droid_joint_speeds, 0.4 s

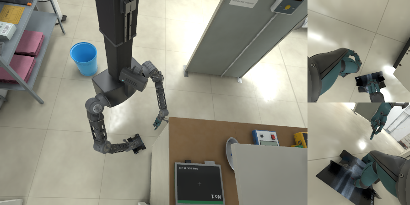R joints 41 25 -112 65 -40 8 80, 335 -67 16, 2 3 -100, 13 99 3, 34, tips 15 22 124, 21 72 126, 4 71 126, -13 70 121. L joints -7 33 -32 92 54 -55 114, 349 136 125, 13 -90 -41, 7 -40 91, 0, tips 33 -78 94, 29 -110 121, 6 -40 64, -10 -37 59. Torso joints 19. Base. Camera 552 -416 1910, -21 38 -90, 68 72 15

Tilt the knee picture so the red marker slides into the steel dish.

[0.07, 0.03, -0.08, 0.09, 0.01, -0.04, 0.05, 0.80, 0.000, 0.000, 0.000, 0.000, 0.000, 0.000, 0.000, -0.002, -0.001, 0.002, 0.002, 0.001, 0.00, 0.00, 0.00, 0.00, 0.00, 0.00, 0.00, 1.00, 0.000, 0.000, 0.000, 0.000, 0.000, 0.000, 0.000, 0.000, 0.000, 0.000, 0.000, 0.000, 0.000, 0.000, 0.000, 0.000]
